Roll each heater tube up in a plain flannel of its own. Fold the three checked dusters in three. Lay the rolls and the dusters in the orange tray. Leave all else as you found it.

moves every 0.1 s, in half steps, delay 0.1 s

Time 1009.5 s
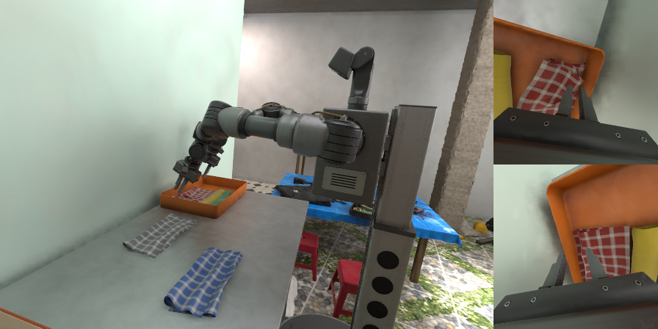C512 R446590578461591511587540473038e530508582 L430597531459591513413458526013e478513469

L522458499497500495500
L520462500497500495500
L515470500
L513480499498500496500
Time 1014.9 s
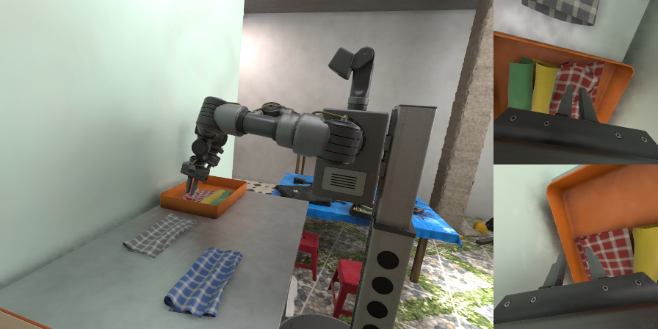C512 R445590578461591512587540473038e530508582 L445596523479598506407479528013e475509464

L505460506
L504470505501500502500
L504482503
L501490502
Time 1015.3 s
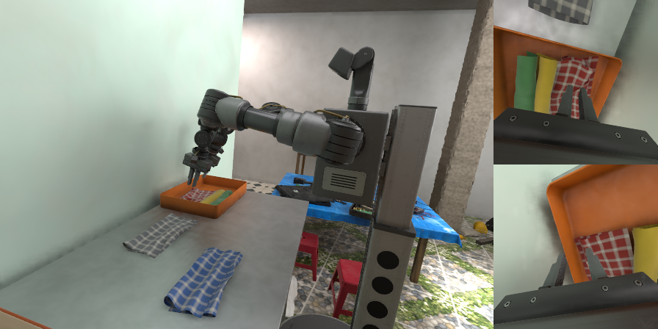C512 R445590578461591511587540473038e530508582 L446588525477597507407476528013e476503463

hold
hold
hold
R506498493500502500500 L498500496500502500505
R515498484498506496500 L498500490499506498509
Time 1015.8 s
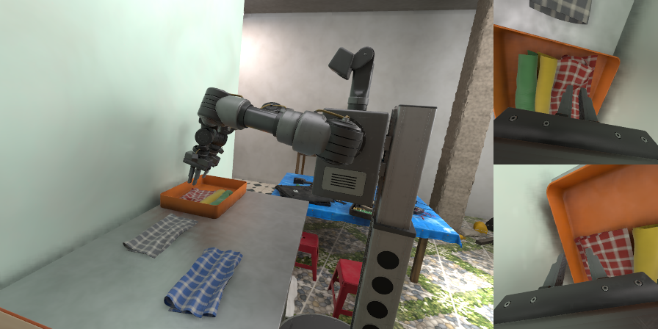C512 R446590578461591512587540473038e530508582 L446586525477597507407476528013e476503463

R526496470497512493500e498484490 L493500481496512497500
R535494457495516489500 L491500476496516495504e494490483
R546494448493520485500 L487500468497520493500e491490476
R552494441491522485500 L486500465497522493504e489492472
